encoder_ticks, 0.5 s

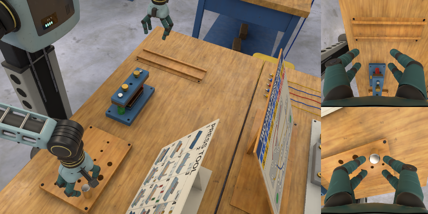R joints 107 66 -124 90 -83 71 -52, 485 -401 80, 0 0 -100, -29 -96 0, 36, tips 18 -26 131, 19 26 131, -19 26 131, -19 -25 131. L joints 112 70 -106 123 -82 90 52, 398 262 191, 0 0 -100, 100 1 0, 66, tips 19 41 131, 19 -41 131, -19 -41 131, -19 41 131. Torso joints 744. Camera 791 -629 803, -24 62 -74, 90 43 7
3262,2800,637,3072,1104,2857,1452,36,18,-26,131,19,26,131,-19,26,131,-19,-25,131,3317,2842,844,3445,1119,3069,2644,66,19,41,131,19,-41,131,-19,-41,131,-19,41,131,744

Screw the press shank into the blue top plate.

3211,2793,655,3056,1093,2831,1444,14,18,-14,128,19,9,128,-19,10,127,-19,-11,127,3318,2842,845,3444,1120,3071,2644,67,19,42,131,19,-41,131,-19,-41,131,-19,41,131,743
